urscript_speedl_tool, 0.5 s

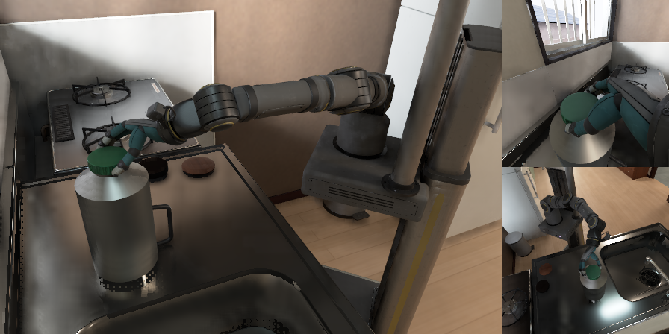R -230 392 605, -63 67 -40, -58 -5 82, 62, tips 15 4 105, 19 79 105, 5 79 105. Camera 632, 2 55 84, 100 -4 0

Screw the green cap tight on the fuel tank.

speedl(in_tool([0.006, 0.001, -0.005, 0.01, 0.00, -0.01]), a=5)
rq_move(13)
set_thumb([-0.002, -0.027, 0.000])
set_index([0.000, 0.022, 0.000])
set_middle([-0.002, 0.023, 0.000])
